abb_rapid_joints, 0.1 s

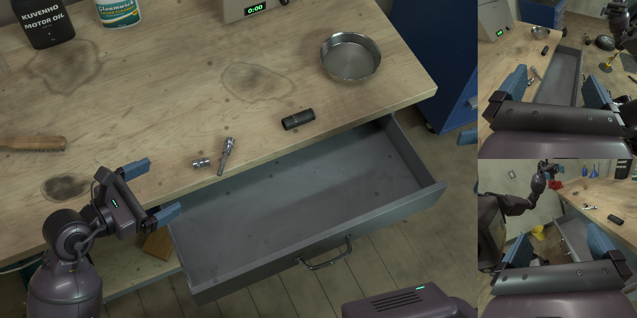R joints 14 52 46 134 -47 67 -30, 452 -323 1131, 30 95 -7, 95 -31 -8, 94. L joints 52 56 9 114 -66 68 -35, 630 226 1142, 21 -95 -21, -98 -21 -6, 94. Torso joints 140. Camera 163 236 2067, 44 -16 -88, -39 -92 -3
T_ROB_R: MoveAbsJ [13.9,52.1,45.8,133.9,-47.2,67.3,-30.3], vmax, fine, tool0;
T_ROB_R: g_MoveTo 94.0;
T_ROB_L: MoveAbsJ [51.8,55.7,9.0,113.6,-65.7,68.3,-34.8], vmax, fine, tool0;
T_ROB_L: g_MoveTo 94.0;
Set_torso [139.5];

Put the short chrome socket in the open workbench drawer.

T_ROB_R: MoveAbsJ [14.0,52.2,45.9,133.9,-47.1,67.3,-30.3], vmax, fine, tool0;
T_ROB_L: MoveAbsJ [58.0,56.3,-0.7,109.4,-64.4,68.5,-38.5], vmax, fine, tool0;
